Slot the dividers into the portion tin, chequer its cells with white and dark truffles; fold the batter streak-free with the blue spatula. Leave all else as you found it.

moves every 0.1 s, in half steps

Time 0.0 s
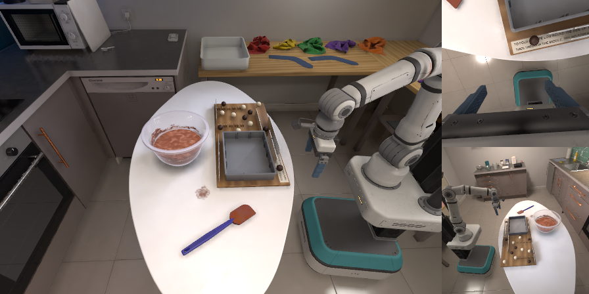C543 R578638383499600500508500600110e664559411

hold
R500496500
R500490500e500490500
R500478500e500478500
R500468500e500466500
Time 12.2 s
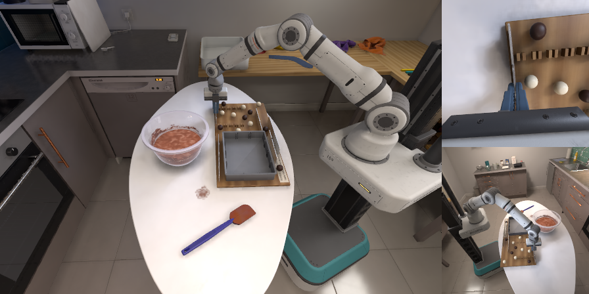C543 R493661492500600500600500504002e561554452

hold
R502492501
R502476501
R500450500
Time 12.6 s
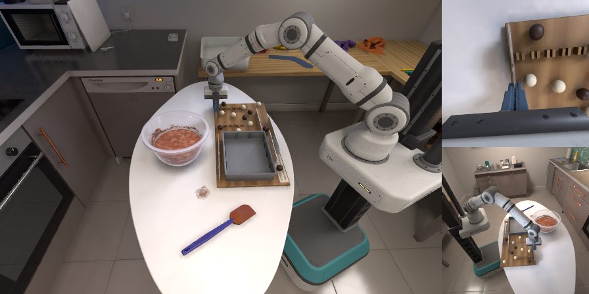C543 R493658492500600500600500504001e561553451

R501422498
R511420481500488500500
R528444457500468500500
R540478435500450500500
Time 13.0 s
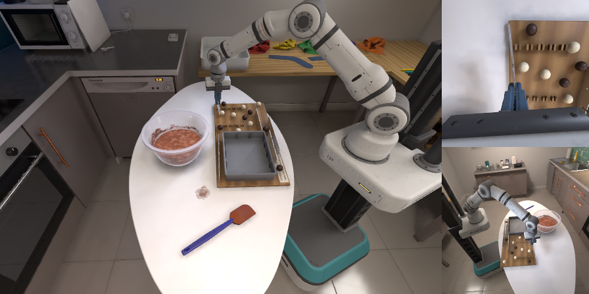C543 R497645487499600500598500519001e566543447

R547498423500440500500
R551504415500436500500
R553506414498436499500
R551506415498436499500
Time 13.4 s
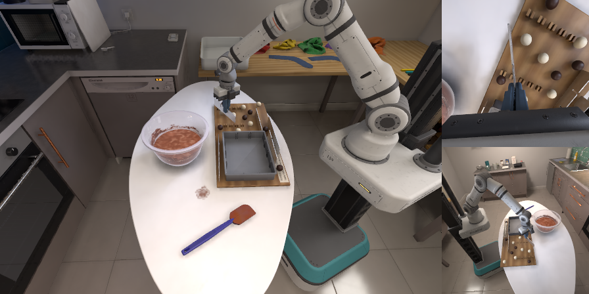C543 R507646470499600500580501560001e572532438

R551506415501438498500
R551506415500438500500
R553506414500436500500
R552506416498436499500
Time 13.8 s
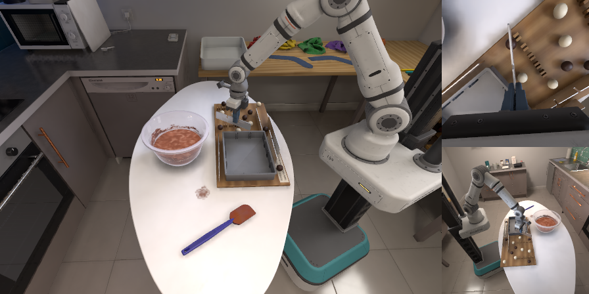C543 R518648452499600501545500589001e578524429

R552506416499436497500
R549506419501440498500
R546506426500446500500
R537504442498456499500
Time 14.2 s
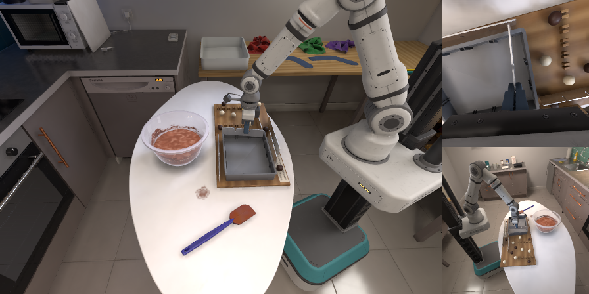C543 R527649436499600501506499600001e583518421

R524502460498470499500
R512502479500484500500
R506500492500494500500
hold
